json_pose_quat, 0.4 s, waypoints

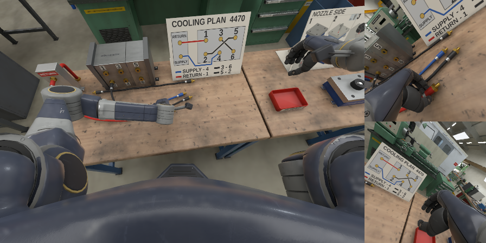R 440 -358 1183, 21 0 -98, 98 -1 21, 26, tips 15 27 124, 21 67 125, 4 68 126, -12 68 121, -28 70 109. L 428 80 876, -1 0 -100, -96 -28 1, 12, tips 15 -33 124, 21 -61 126, 4 -58 125, -13 -55 122, -28 -55 109. Base. Head 0 66. Camera 93 -1 1520, 41 0 -91, 0 -100 0
{"right": {"position": [0.440, -0.358, 1.183], "rotation": [0.074, 0.705, 0.701, 0.075], "gripper": 0.026, "thumb": [0.015, 0.027, 0.124], "index": [0.021, 0.067, 0.125], "middle": [0.004, 0.068, 0.126], "ring": [-0.012, 0.068, 0.121], "little": [-0.028, 0.070, 0.109]}, "left": {"position": [0.428, 0.080, 0.876], "rotation": [0.001, 0.800, -0.599, -0.003], "gripper": 0.012, "thumb": [0.015, -0.033, 0.124], "index": [0.021, -0.061, 0.126], "middle": [0.004, -0.058, 0.125], "ring": [-0.013, -0.055, 0.122], "little": [-0.028, -0.055, 0.109]}, "base": [0.000, 0.000, 0.000], "head": [0.000, 1.150]}

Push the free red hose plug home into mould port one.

{"right": {"thumb": [0.015, 0.027, 0.125], "index": [0.021, 0.067, 0.126], "little": [-0.028, 0.069, 0.109]}, "left": {"position": [0.432, 0.100, 0.918], "rotation": [0.010, 0.803, -0.596, -0.008], "gripper": 0.000, "thumb": [0.018, -0.055, 0.115], "index": [0.020, -0.047, 0.121], "middle": [0.004, -0.052, 0.122], "ring": [-0.012, -0.053, 0.122]}, "head": [0.001, 1.149]}
